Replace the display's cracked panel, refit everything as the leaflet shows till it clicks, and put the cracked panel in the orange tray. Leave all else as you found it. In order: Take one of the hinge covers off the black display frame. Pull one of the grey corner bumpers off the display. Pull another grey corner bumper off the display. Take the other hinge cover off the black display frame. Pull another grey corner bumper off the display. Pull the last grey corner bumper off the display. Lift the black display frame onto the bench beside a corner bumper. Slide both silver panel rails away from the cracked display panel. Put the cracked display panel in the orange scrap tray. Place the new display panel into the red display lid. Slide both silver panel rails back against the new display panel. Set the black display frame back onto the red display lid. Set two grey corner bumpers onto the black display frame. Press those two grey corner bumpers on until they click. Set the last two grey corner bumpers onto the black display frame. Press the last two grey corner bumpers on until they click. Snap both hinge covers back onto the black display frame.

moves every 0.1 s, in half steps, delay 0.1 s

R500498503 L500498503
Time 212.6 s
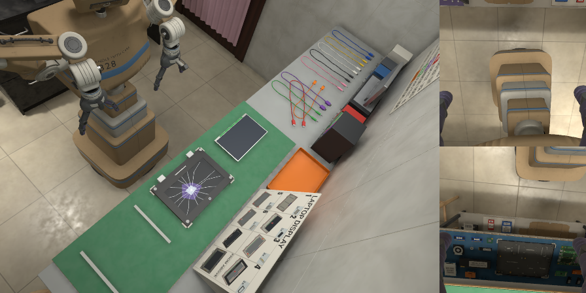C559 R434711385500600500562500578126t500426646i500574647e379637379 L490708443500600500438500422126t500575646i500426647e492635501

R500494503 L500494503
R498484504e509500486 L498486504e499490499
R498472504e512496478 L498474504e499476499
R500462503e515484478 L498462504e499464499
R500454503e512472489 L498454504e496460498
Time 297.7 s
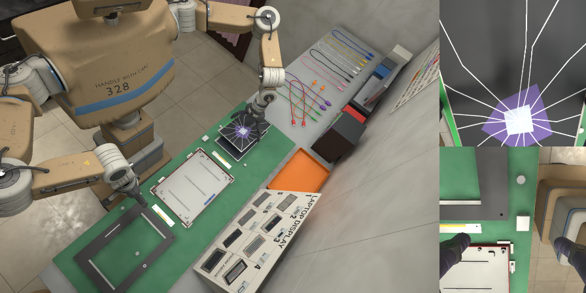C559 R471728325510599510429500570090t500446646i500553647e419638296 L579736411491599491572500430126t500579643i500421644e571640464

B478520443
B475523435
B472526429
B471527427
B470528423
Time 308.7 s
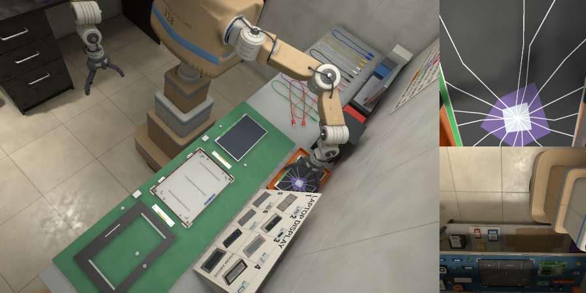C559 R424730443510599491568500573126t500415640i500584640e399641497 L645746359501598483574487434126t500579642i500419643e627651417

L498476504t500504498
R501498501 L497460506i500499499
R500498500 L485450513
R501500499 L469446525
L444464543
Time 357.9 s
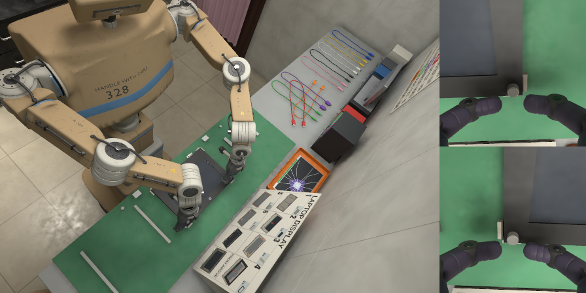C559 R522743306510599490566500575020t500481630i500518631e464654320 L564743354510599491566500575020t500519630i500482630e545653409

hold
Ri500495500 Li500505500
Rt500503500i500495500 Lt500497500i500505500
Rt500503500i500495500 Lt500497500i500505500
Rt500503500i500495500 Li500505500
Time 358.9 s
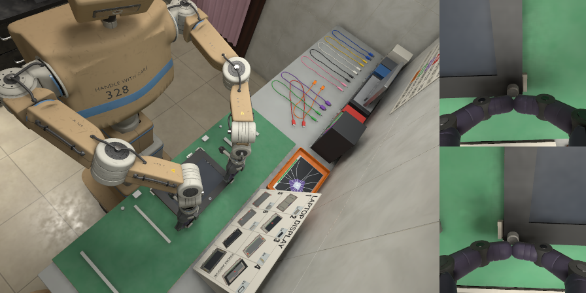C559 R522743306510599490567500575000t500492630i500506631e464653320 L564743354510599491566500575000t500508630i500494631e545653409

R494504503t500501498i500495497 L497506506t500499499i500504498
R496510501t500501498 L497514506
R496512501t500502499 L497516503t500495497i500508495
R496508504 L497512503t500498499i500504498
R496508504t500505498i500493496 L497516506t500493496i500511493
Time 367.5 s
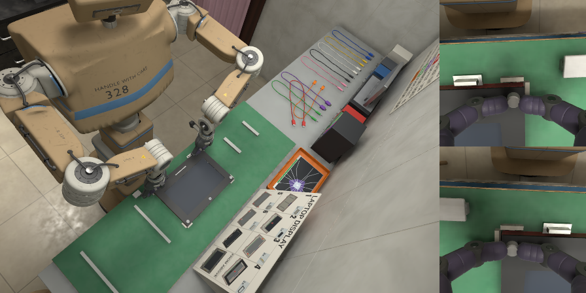C559 R489747336500600500566500575008t500487629i500511630e452653306 L531747383500600500567500575009t500514629i500488630e556651421

Rt500498500i500502500 Lt500502500i500498500
Rt500496500i500504500 L499496501t500504500i500495500
R499496501t500496500i500504500 Lt500504500
R499492501t500497500i500503500 L499492501t500502500i500496500
R496480501i500503500e504482502 L497480503
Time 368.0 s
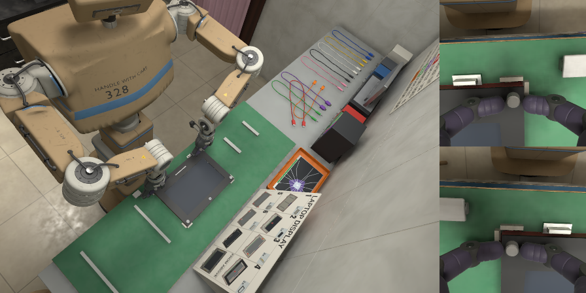C559 R489747336500600500566500575016t500482630i500515630e452653306 L531747383500600500567500575017t500518629i500484630e556651422

R496470501 L497470506
R496476501 L497476506t500501501
hold
hold
hold
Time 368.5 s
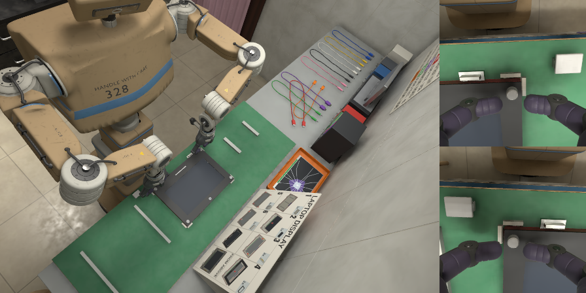C559 R488743336500600500567500575019t500482630i500518630e452649305 L531743383500600500567500575020t500519630i500483630e557648422

Rt500506500i500495500 L499498501t500494500i500505500
hold
hold
Rt500503500i500495500 Lt500497500i500505500
Ri500495500 Lt500497500i500505500
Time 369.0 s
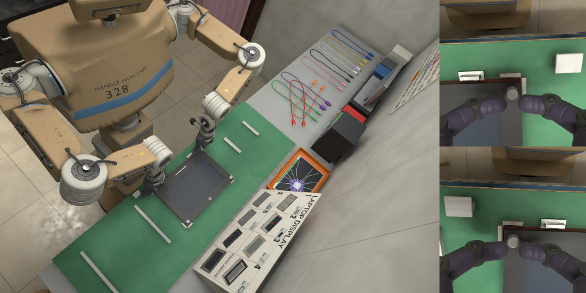C559 R488743336500600500566500575009t500487630i500513630e452649305 L531743383500600500567500575009t500513630i500487630e557648422

Rt500503500i500495500 Lt500497500i500505500
Rt500503500i500495500 Lt500496500i500505500
Rt500504500i500495500 Lt500496500i500505500
Rt500504500i500496500 Lt500496500
Rt500504500 Lt500498500i500501500
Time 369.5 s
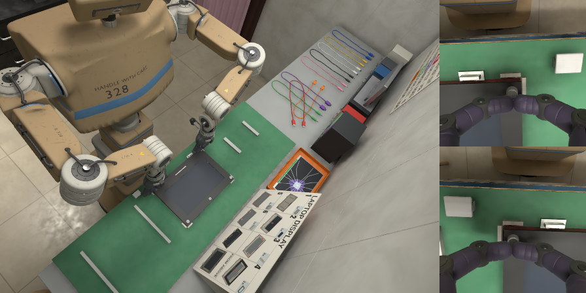C559 R488743336500600500566500575000t500492630i500506631e452649305 L531743383500600500567500575000t500508630i500494631e557648422

R499502501t500500499i500498498 L499502501t500498498i500504498
R499508501t500501498i500495497 L497510500
R499512501 L497516500
R499510501t500502499i500496498 L499514501
R499508501 L499512501t500496498i500507496
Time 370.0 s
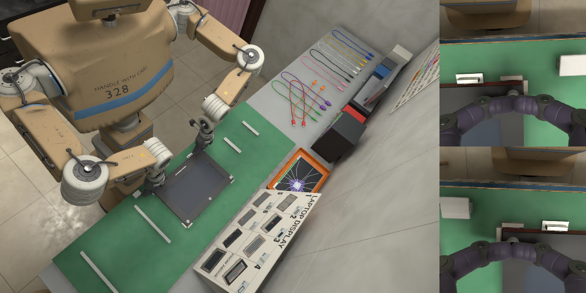C559 R488745336500600500567500575000t500492629i500505630e452650306 L531745383500600500567500575000t500508629i500495630e557650422

R499510501t500505498i500493497 L499518501t500490494i500516490
R499514501t500511494i500484490 L500518503t500484490i500523483
R499516501t500516490i500477483 L499516501
R499516501
R497516500499500501500
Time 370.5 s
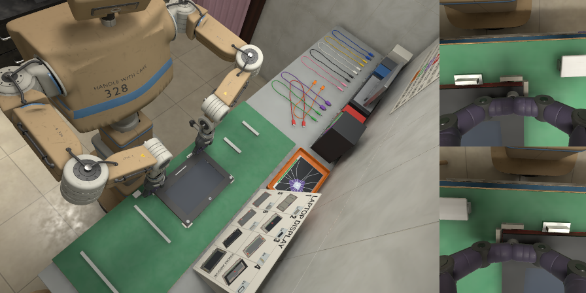C559 R488746336500600500566500575000t500493627i500504628e452651306 L531746383500600500567500575000t500506627i500496627e556651422

hold
hold
R497506500500500500500t500512494i500481488 L499506501t500489494i500519488
R497496500t500499500i500496497 L498496504t500501499i500503497
R493480498t500484502i500516502 L498480507t500515503i500484502
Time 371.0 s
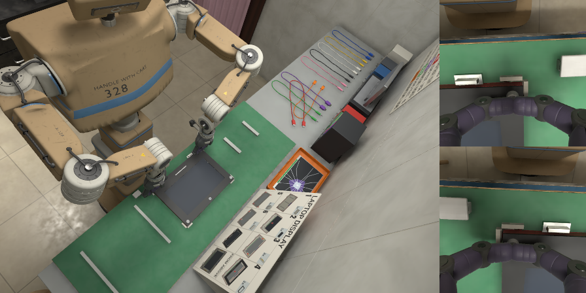C559 R488746336500600500566500575000t500494628i500504628e453651306 L531746383500600500567500575000t500506627i500496628e556650422

R483466496t500480503i500523502 L501466516t500520503i500477503
R456472494t500483503 L505470541t500517503
R433484488t500491502 L511484566500498500500t500509501
R429494484 L515494573e530490554
R436500483 L514500566
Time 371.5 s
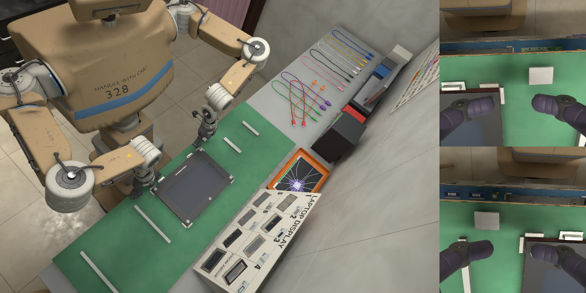C559 R478741333501600500566500575036t500473631i500526630e446648301 L533741393500600499566500575036t500527630i500474631e561647429

R458510490t500500499 L508510541
R485516498 L501516516
R496512498 L500512503
R499502501 L499502501
hold
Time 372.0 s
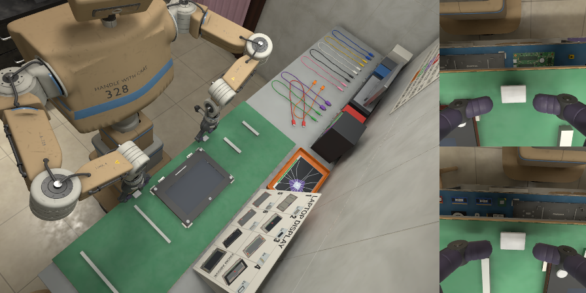C559 R471744331500600500566500575038t500472630i500527630e440650296 L535744400500600500566500575037t500527630i500473631e564648436

hold
R499514501 L499514501
R499530501 L500528500
R499528501 L500528500
R499518501 L500520503
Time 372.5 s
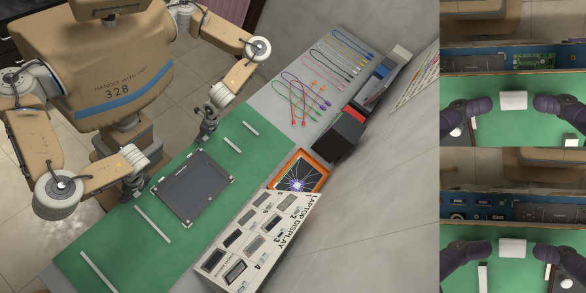C559 R471748331500600500566500575038t500472630i500527630e440653297 L535748400500600500566500575037t500527630i500473631e564650436

R499510501 L498510504
hold
hold
hold
Rt500506500i500495501 Lt500492500i500505500
hold
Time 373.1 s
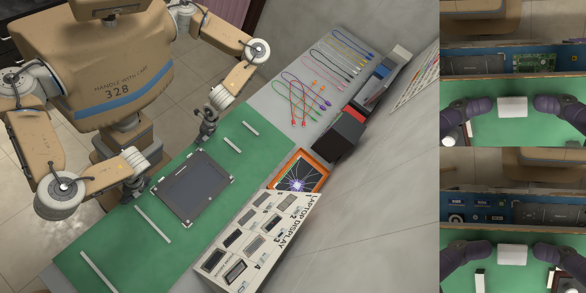C559 R471750331500600500566500575036t500473630i500526630e440655297 L535750400500600500566500575035t500526630i500474631e564653436

Ri500495500 Li500505500
Rt500502500i500495500 Li500505500
Ri500494500 Lt500503499i500503499
Rt500497500i500499500 Lt500500498i500507497
Rt500501498i500496497 Lt500496496i500510494
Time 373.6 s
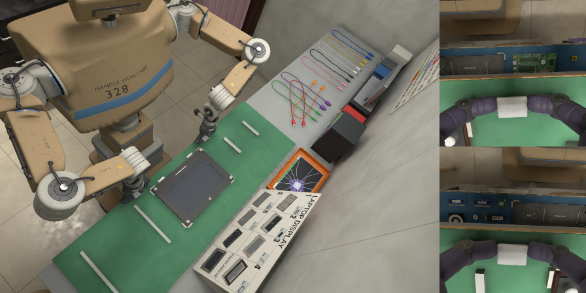C559 R471750331500600500566500575026t500478631i500520631e440655297 L535750400500600500566500575027t500522630i500479631e564653436

Rt500505497i500492495 Lt500493496i500510495
Rt500508496i500489494 Lt500492497i500510496
Rt500506497
R499490501t500508497i500489496 L499490501
R499476501 L499476501i500511496
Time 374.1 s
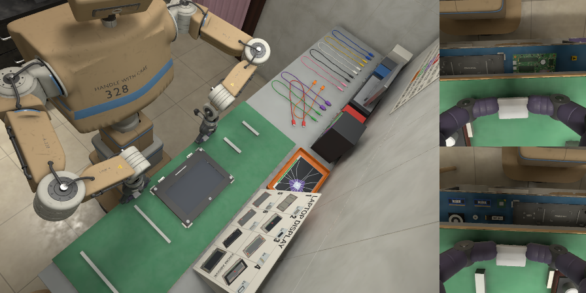C559 R471750331500600500566500575024t500478629i500519629e440655297 L535750401500600500566500575024t500521629i500480629e564653436

R501462504e507468502 L494462497
R509448510e513454505 L489450488
R530454527e536454521 L476454468
R556476549e564470544 L456476443
R572492561 L443492425
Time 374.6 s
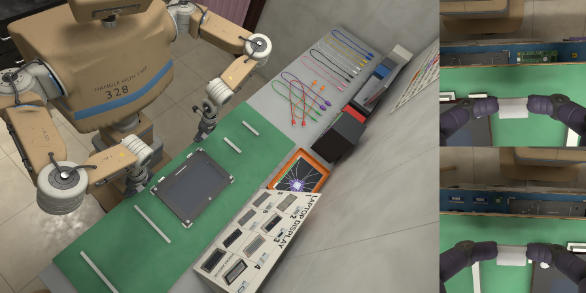C559 R476740335500600500566500575023t500479629i500519630e444646299 L532740395500600500566500575023t500521629i500480630e563646433

R576498563 L441498421
R563506554 L449506433500502500500
R539516537 L465516456
R516524518 L482522481
R507524507 L492522494
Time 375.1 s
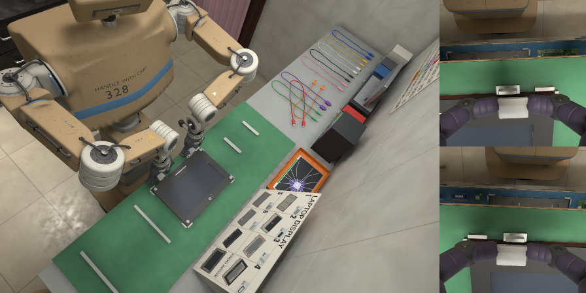C559 R492744348500600500566501575023t500479629i500519630e461649315 L519743378500600501567499575023t500521629i500480630e550650414

R499514501 L497514500
R497506500 L499506501
hold
hold
hold
R499502501t500511495i500482491 L497504503t500489495i500517491
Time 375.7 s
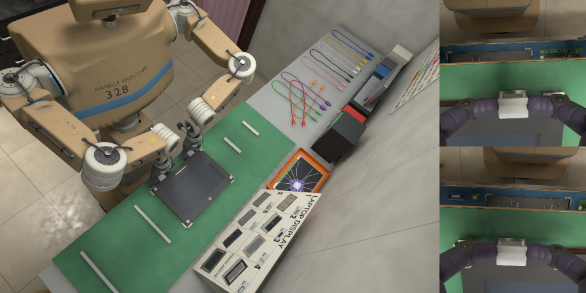C559 R493746348500600500566500575023t500479629i500519630e461650315 L519746378500600500567500575023t500521629i500480630e550652413

R497508500500498500500t500516492i500476485 L497510503t500484492i500524486
R496512501i500475485 L497512503e496504496
R496510501t500517491i500474484 L497510500t500483491i500525485
R499504501
L499500501
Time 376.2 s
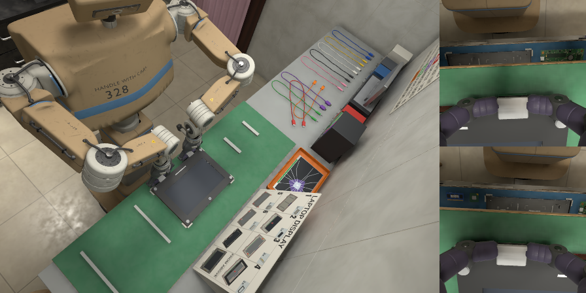C559 R492749348500600500566500575023t500479629i500519630e461652315 L519749378500600500567500575023t500520629i500480630e549653413

R499498501
hold
hold
R499500501 L499502501
R499504501 L499506501
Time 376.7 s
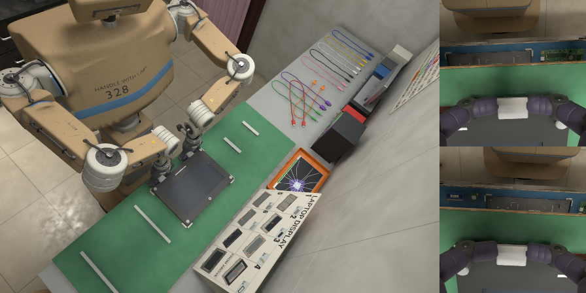C559 R492749348500600500566500575023t500479629i500519630e461652315 L519749378500600500567500575023t500520630i500480630e549653413

R499506501 L497510503
R499508501 L497514503
R499512501
R499514501
hold
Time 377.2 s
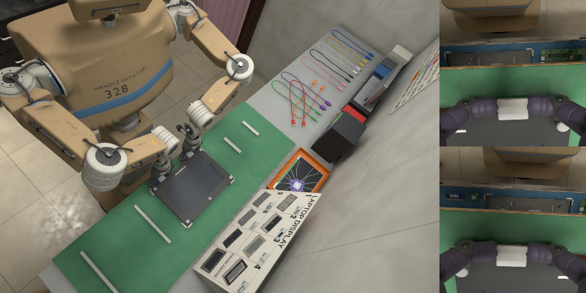C559 R492750348500600500566500575023t500479629i500519630e461653315 L519750378500600500566500575023t500520629i500480629e549654413

hold
hold
R499504501t500509496i500485494 L499506501t500491496i500514494
R499500501t500501500i500499500 L499500501t500499500i500501500
R497496500t500498500i500502500 L499496501t500502500i500498500
R497494500t500496500i500504500 L497494503t500505500i500496500
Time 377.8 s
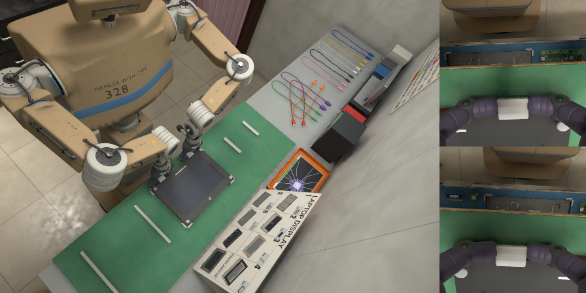C559 R492750348500600500566500575024t500478629i500519630e461653315 L519749378500600500567500575024t500521629i500480629e549654413

R497494503t500491501i500509500 L497494503t500509501i500492500
R497490503t500491501i500510500 L497490503t500508501i500492501
R497474503t500496501i500507501 L497474503t500504501i500494501
R499456501i500503501e500468497 L499456501i500498501
R499444501e499458496 L499446501
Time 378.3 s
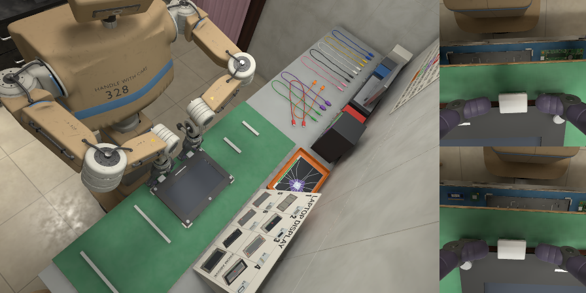C559 R492746348500600500566500575044t500469630i500529630e461651315 L519746378500600500567500575042t500530630i500471630e549652413

R499438501t500501500i500499500e496454496 L499440501e503448503
R499438501e496444501 L500438503e496438501
R497438500e494442503 L500438503e498442507
R498438489e486450494 L510438502e502442514
R498446474e479462486 L522444504e505446520
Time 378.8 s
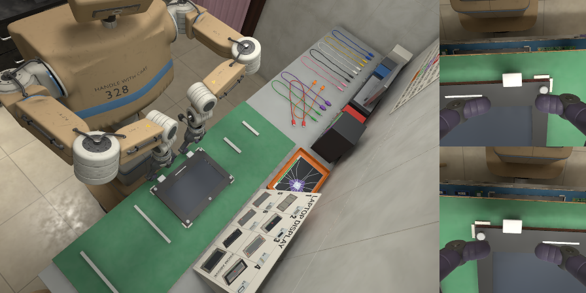C559 R492729348501600500566500575042t500470630i500529631e459637314 L520729378500600500567500575042t500530630i500471631e550638414

R498468462501502501500 L535468503e509466522
R498488459 L539488505e513490520
R497498473 L527496503
hold
hold
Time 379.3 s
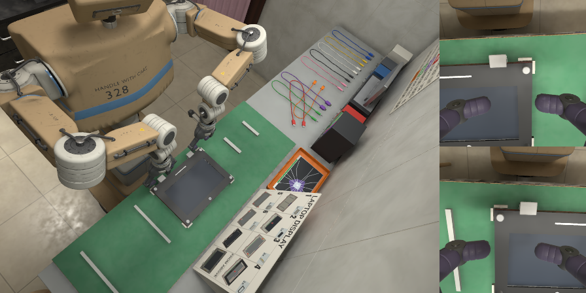C559 R492724339500600501566500575042t500470630i500529631e454632310 L528724378500600500567500575042t500530630i500471631e552630420

hold
hold
hold
hold
hold
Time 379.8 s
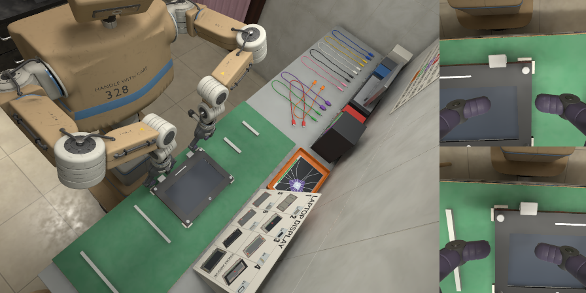C559 R492724339500600500566500575042t500470630i500529631e454632310 L528724379500600500567500575042t500530630i500471631e552630420

hold
hold
hold
hold
hold
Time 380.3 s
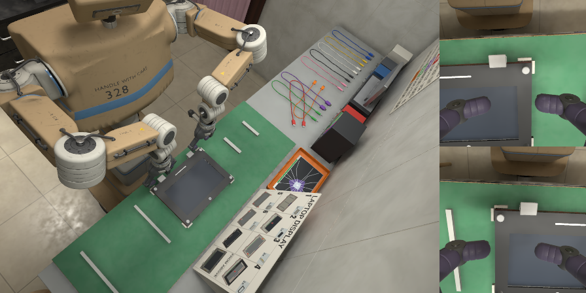C559 R492724339500600500566500575042t500470630i500529631e454632310 L528724379500600500567500575042t500530630i500471631e552630420

done
